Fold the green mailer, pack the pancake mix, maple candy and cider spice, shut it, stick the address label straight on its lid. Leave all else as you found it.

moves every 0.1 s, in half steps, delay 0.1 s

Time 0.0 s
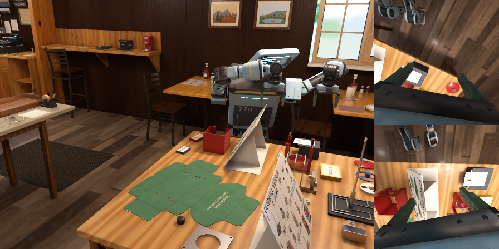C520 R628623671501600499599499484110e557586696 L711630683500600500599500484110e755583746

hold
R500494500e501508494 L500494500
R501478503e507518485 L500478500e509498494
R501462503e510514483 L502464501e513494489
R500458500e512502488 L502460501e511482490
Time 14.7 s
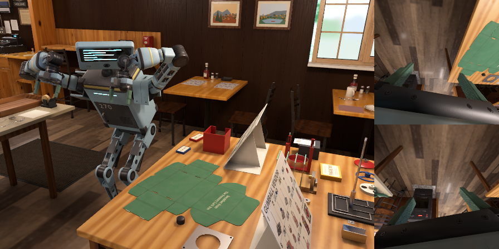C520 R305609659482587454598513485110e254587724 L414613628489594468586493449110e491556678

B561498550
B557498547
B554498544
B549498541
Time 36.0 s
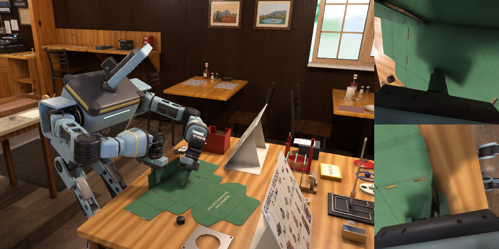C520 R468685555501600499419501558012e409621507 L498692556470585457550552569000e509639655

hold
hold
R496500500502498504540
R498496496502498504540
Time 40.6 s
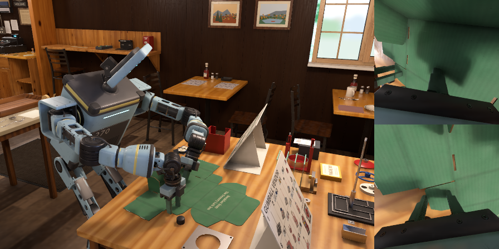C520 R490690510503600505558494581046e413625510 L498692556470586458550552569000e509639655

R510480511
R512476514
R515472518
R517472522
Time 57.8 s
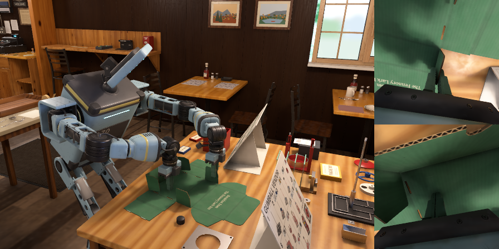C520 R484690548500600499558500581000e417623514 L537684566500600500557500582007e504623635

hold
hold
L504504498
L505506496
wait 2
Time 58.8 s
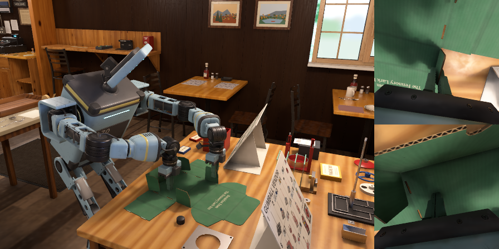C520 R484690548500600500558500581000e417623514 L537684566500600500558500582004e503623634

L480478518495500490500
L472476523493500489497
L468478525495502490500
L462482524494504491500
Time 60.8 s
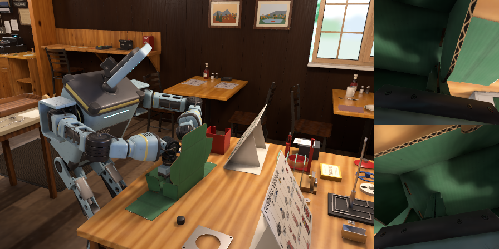C520 R484690549501600500558500581000e417623514 L515690582527595481557500582003e514626667

L504534493e498506492
hold
hold
hold
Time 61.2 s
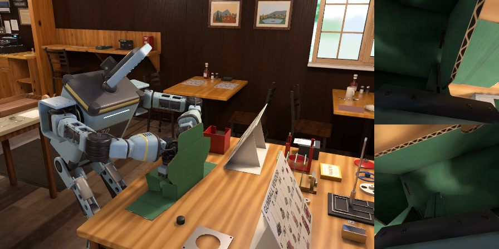C520 R484690549501600500558500581000e417623514 L515692582527595481557500582003e514626666

R501494491
R500456488500500504540
R499418486501500503540
R492406483499500502540e488448486
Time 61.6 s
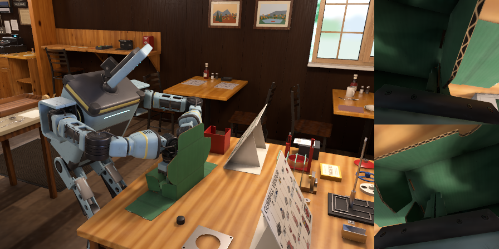C520 R484683548499600500558501581008e417621514 L515692581526595482558500582003e514626666

R484408469500500500535e472444476
R476418455
R464450436504500498500
R452488421507500497500
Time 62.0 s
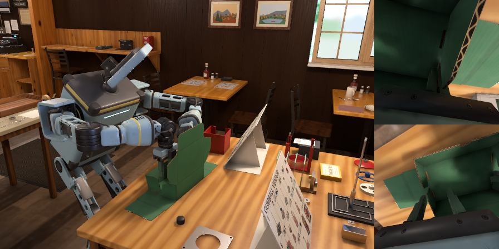C520 R479664541500600500558500581050e411610509 L515692581526595481558500582002e514626666

R446504411507500497500
R445510410507500497500e416504454
R446516411505500499500
R447524414504500500500
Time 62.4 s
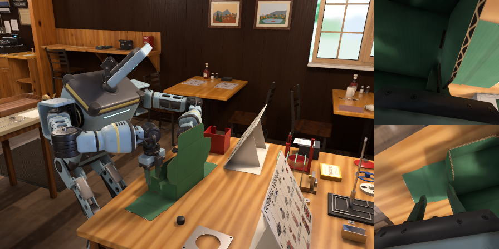C520 R467665522503600505558494581050e394611498 L515692581526595481558500582002e514626666

R447542421
R454554430500500500500
R471572452
R487578476500500500500e482528496
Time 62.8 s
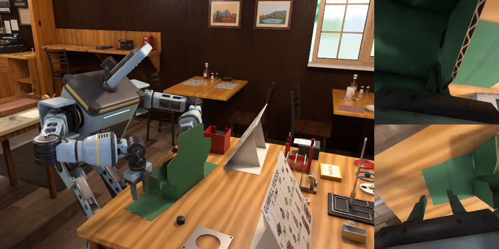C520 R456674506504600506558493581050e379616492 L515692581526595481558500582002e514625666

R496552491
hold
R503502499
hold
R504506498
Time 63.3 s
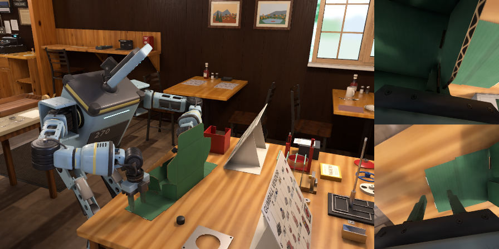C520 R454682504504600506558493581050e377620492 L515692581526595481558500582002e514626666

R509524501501496498500
R514544504501492498500
R511542505
R508528502
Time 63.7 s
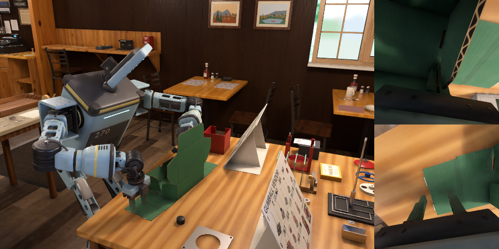C520 R455687505504600506556492583050e378622492 L515692581526595481558500582002e514626666

R509514508
R515506518
R513506517
R508504510503498499500
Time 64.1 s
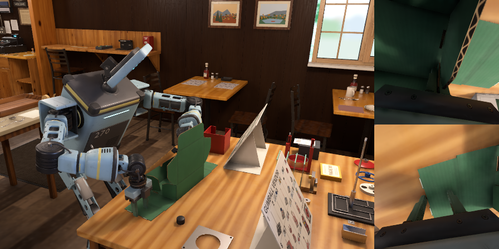C520 R457690506504600506555493583051e380624493 L515692581526595481558500582002e514626666

R508498510
R508490510
R511480509
R512476512
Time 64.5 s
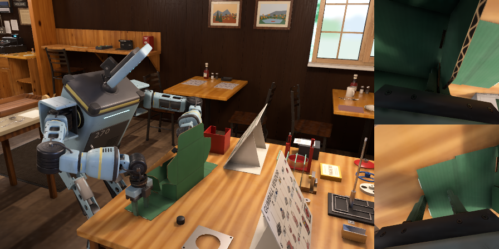C520 R457689507503600505555494583052e381624493 L515692581526595481558500582002e514626666

R513474513e504484500
R516472517e504480500
R516470519
R519472523
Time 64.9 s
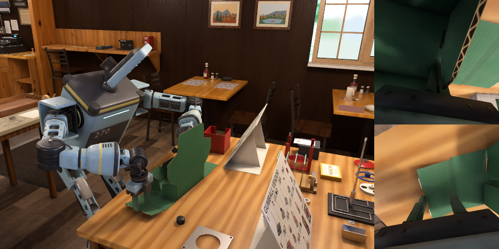C520 R458683507503600505555494583052e381620493 L515692581526595481558500582002e514626666

R519476526
R519482526
R508506510
R496532491
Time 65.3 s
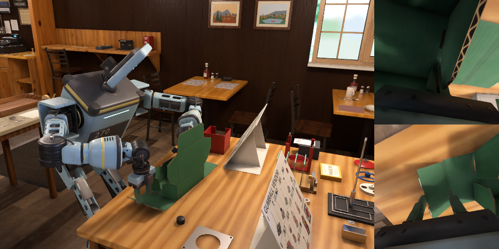C520 R460677510503600505555494583052e383618494 L515692581526595481558500582002e514626666

R487546478
R488546477
R492542483
R496540491
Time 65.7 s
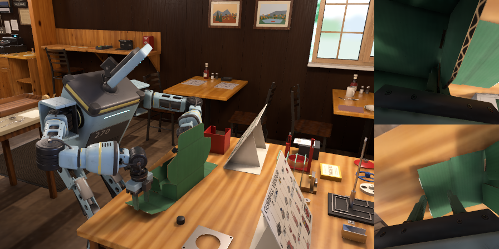C520 R457684507504600506555493583050e380621493 L515692581526595481558500582002e514626666

R505524503
R512508512
R510492511
R508482510
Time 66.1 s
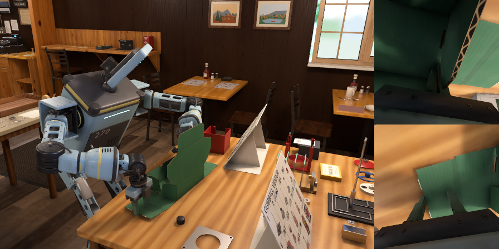C520 R457689507504600506555493583052e380624493 L515692581526595481558500582002e514626666

R511472513
R514470516e511482502
R512480514e511484502
hold
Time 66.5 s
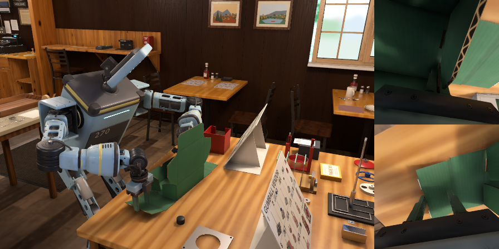C520 R458684508504600506555493583052e381621493 L515692581526595481558500582002e514626666

hold
hold
R512490514
R519474523
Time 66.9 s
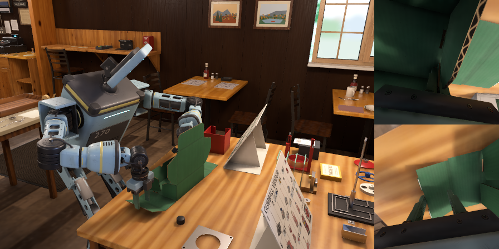C520 R458683508503600505555494583052e382620493 L515692581526595481558500582002e514626666

R523470528
R523478531503500499462
R522494530
R520510529500500500500
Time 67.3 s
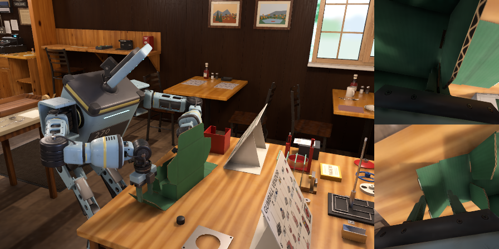C520 R461677513504600506555493583050e385618494 L515692581526595481558500582002e514626666

R513532517492500505500
R505542503489498507500
R501530498
R501512498498500503500
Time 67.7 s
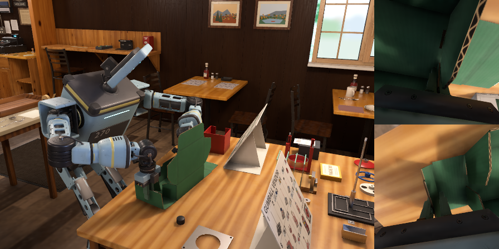C520 R464682517501600501555499584014e390620496 L515692581526595481558500582002e514626666

R503504499499500502500
R503502499500500500486
hold
hold
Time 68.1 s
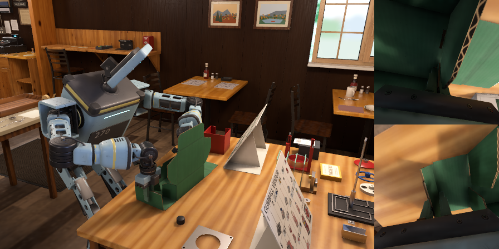C520 R464683517500600500555500584013e390620496 L515692581526595481558500582002e514626666

hold
R500500496
R503480499495500504500
R507458504492500505500e515468507
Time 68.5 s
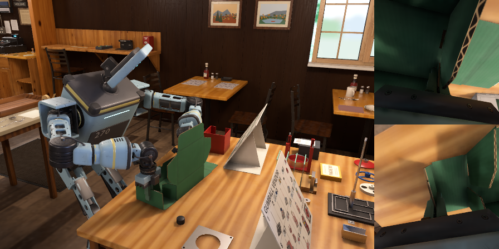C520 R464683517501600501555499584002e390620496 L515692581526595481558500582002e514626666

R512448512492500505500
R516450517492500505500
R520456524492500505500
R523458531494500506500
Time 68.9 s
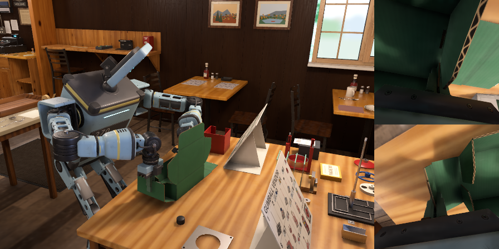C520 R466673520497600495555505583002e395614498 L515692581525595481558501582002e514625666

R528464536495500504500
R530472539495500504500
R531480542495500504500
R532484543495500504540e545480534
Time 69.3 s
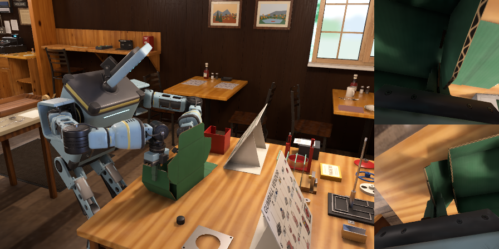C520 R471664527494599491555511583002e404610504 L515692581526595481558501582002e514625666

R533492546500500500540
R531498545508500495539
R531504542511500493500
R531510542511500493500
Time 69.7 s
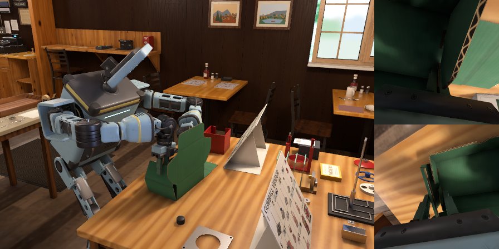C520 R477662536493599489555513583032e412608510 L515692581526595481558501582002e514626666

R529518541511500493500
R526528534511500493500
R521538527507500497500
R516546519499500502480
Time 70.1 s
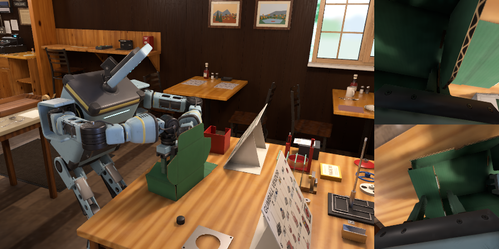C520 R483665546499600498555502583050e415611512 L515692581526595481558500582002e514626666

R510550511491500506500
R506548506489500507500e520510521
R503532502
hold
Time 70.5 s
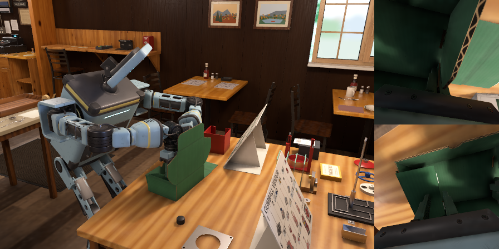C520 R485673549496600493555508583031e420614517 L515692581526595481558500582002e514626666

R503520502
R503518502
hold
hold
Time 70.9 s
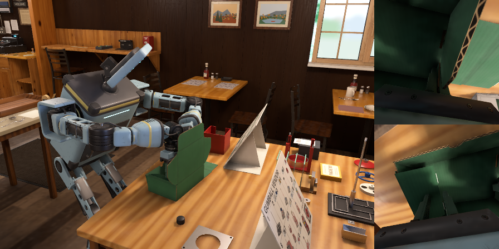C520 R485674549495599491555510583031e421614518 L515692581526595481558500582002e514626666

hold
R503520499501498498483
R503530488494498491500
R503542476485496482484
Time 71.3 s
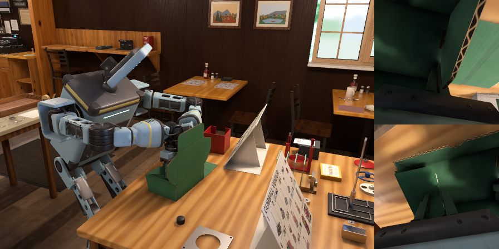C520 R485674549495599491555510583030e421614518 L515692581526595481558500582002e514626666

R501546463481496474500
R502552454479496473500
R501558440480496471500
R501564433480496471500e462518465
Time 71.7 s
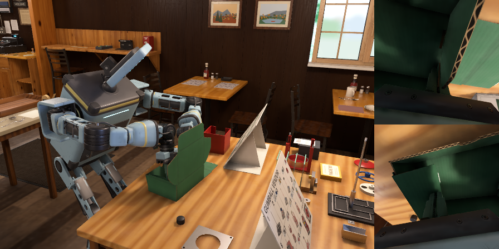C520 R484675547509597479554513583005e417613514 L515692581526595481558501582002e514626666

R493570430484498476500e459522463
R505508491500500500505 L506506494
R505508491500500500505
hold
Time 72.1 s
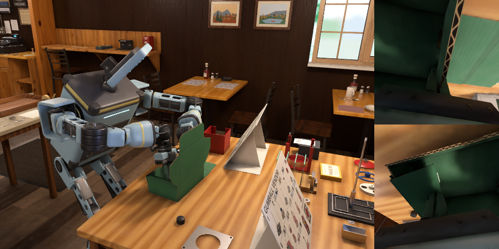C520 R485675545518595475554512583006e415613512 L515692581525595481558501581003e514626666

hold
hold
R496492495508500502500 L500508500
R494472499517498506500 L500510500
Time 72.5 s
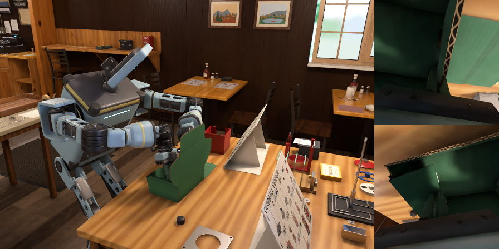C520 R486675544519595475554511583009e415613512 L516692580525595481558501581002e514626665

R491458499522498506500 L502512501
R491452504520498505500 L502516501
R485448510511500505500e488472493
R472448518 L502518501
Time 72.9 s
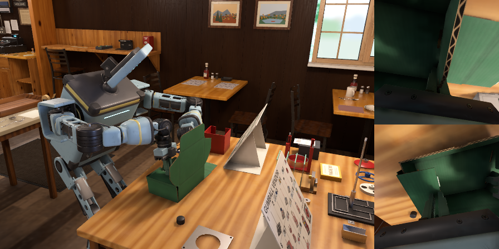C520 R484667545516598489552502585009e411611509 L516692580526595481558501581002e514626665

R452466529
R431492540 L502520501502498501500
R423506547
R424516545e481498486
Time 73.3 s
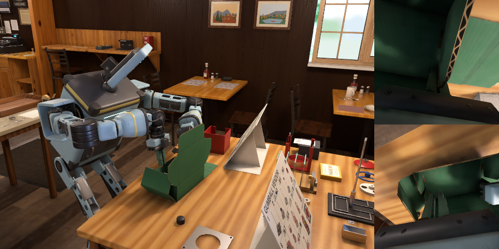C520 R474659551515598490552501585009e408606507 L515692580526595481559501581002e514626665

R438534537
R456552527
R478568513
R497570501
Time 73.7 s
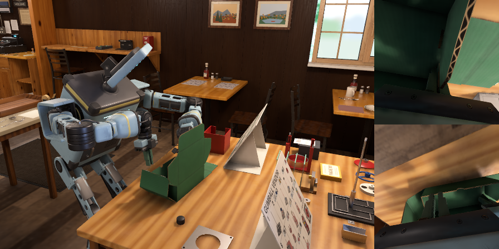C520 R460666560515598490553501585009e405608505 L515692580526595481558501581002e514626665

R511546493
R518516490
R521502489
R522502487
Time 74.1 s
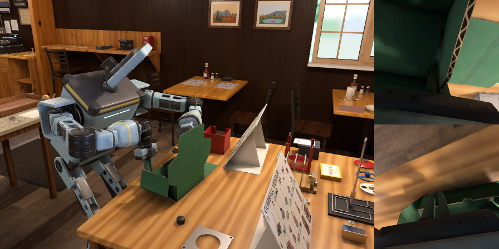C520 R461675559515598490553501585009e406614505 L515692580526595481558501581002e514626665

R522502487e502494501
R521502489 L503518502502498501500
R514500492 L503518502499498497500
L503518502497498493500
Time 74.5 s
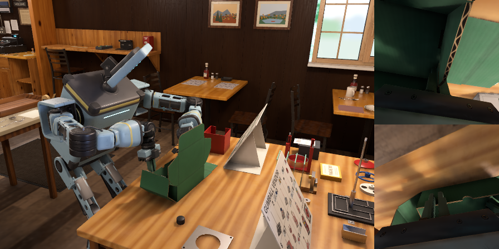C520 R465675556515598490553501585009e406614505 L515692580526595481558501581002e514626665

L503518502495498490500
L503516502492498486500
L503516502492498486500
L503516502492498486500
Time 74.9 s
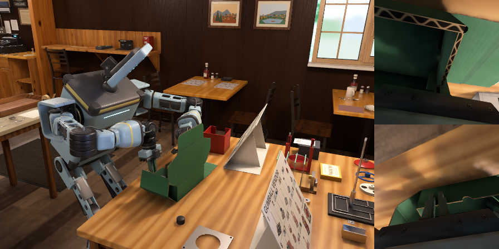C520 R466675556514598490553501585009e406614505 L515692580530593478558500581003e514626666

hold
L501518503
hold
hold
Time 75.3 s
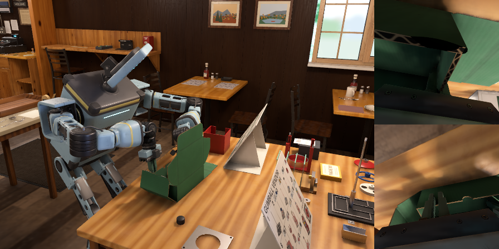C520 R466675556515598490553501585009e406614505 L515691580534591475558500581003e514627667

hold
hold
R501500503
hold
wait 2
